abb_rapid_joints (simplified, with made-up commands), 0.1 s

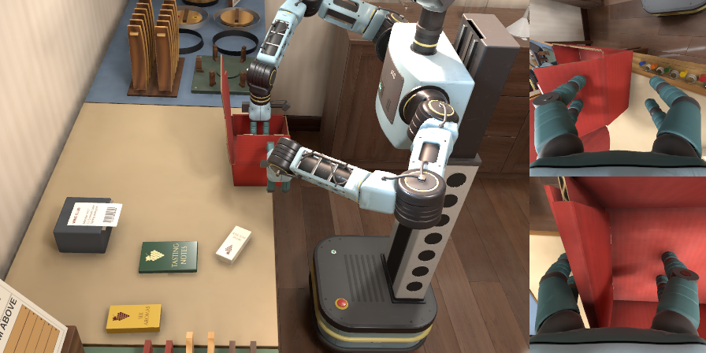R joints 109 21 -124 96 106 -65 -26, 462 -83 838, 0 -5 -100, -5 100 -6, 112, tips 19 -66 131, 19 66 131, -19 66 131, -19 -66 131. L joints 98 75 -106 116 124 -56 -60, 420 175 915, 3 -66 -75, -3 75 -66, 83, tips 18 50 131, 19 -50 131, -19 -59 128, -19 50 131. Torso joints 631. Base. Camera 518 1216 1803, -5 -75 -66, -100 2 5
T_ROB_R: MoveAbsJ [109.4,20.6,-124.1,96.3,105.5,-65.1,-25.9], v10, fine, tool0;
T_ROB_R: g_MoveTo 111.7;
T_ROB_R: Set_thumb [18.6,-65.9,131.1];
T_ROB_R: Set_index [18.6,66.2,131.0];
T_ROB_R: Set_middle [-18.6,66.2,130.9];
T_ROB_R: Set_ring [-18.6,-66.3,130.9];
T_ROB_L: MoveAbsJ [98.3,75.2,-106.0,116.0,123.8,-56.5,-60.4], v10, fine, tool0;
T_ROB_L: g_MoveTo 83.3;
T_ROB_L: Set_thumb [18.4,49.7,130.8];
T_ROB_L: Set_index [18.6,-49.8,131.0];
T_ROB_L: Set_middle [-18.6,-59.1,128.0];
T_ROB_L: Set_ring [-18.6,49.7,131.2];
Set_torso [630.6];
Set_base [0.0,0.0,0.0];

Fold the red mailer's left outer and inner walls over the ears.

T_ROB_R: MoveAbsJ [108.9,18.9,-124.7,95.3,105.1,-65.9,-25.1], v80, fine, tool0;
T_ROB_R: Set_thumb [18.6,-65.8,131.2];
T_ROB_R: Set_index [18.6,63.1,132.0];
T_ROB_R: Set_middle [-18.6,64.3,131.7];
T_ROB_R: Set_ring [-18.6,-66.2,131.0];
T_ROB_L: MoveAbsJ [98.0,74.4,-106.0,115.6,124.3,-55.9,-60.5], v40, fine, tool0;
T_ROB_L: g_MoveTo 82.5;
T_ROB_L: Set_thumb [18.4,48.7,130.8];
T_ROB_L: Set_index [18.6,-48.8,131.0];
T_ROB_L: Set_middle [-18.6,-57.1,129.0];
T_ROB_L: Set_ring [-18.6,48.7,131.2];
Set_base [0.0,-0.1,0.0];
